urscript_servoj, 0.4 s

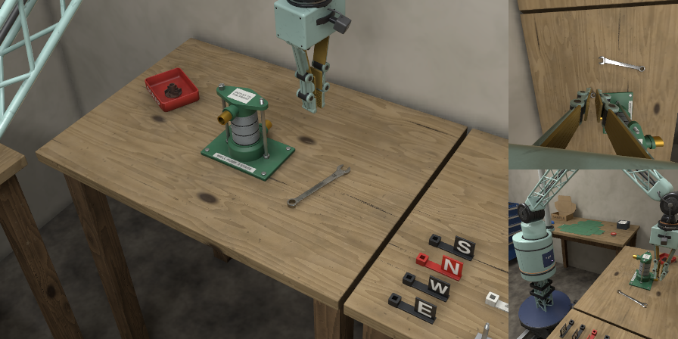R joints 7 49 78 0 52 -86, 950 -111 136, 2 0 -100, -98 19 -2, 12. Torso joints 145. Camera -50 -753 997, 58 48 -66, 58 -81 -8
servoj([0.1210, 0.8486, 1.3620, 0.0029, 0.9155, -1.5059])
rq_move(238)
set_torso([0.145])

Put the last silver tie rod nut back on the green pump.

servoj([0.0918, 0.7570, 1.4550, 0.0010, 0.9269, -2.0722])
rq_move(255)
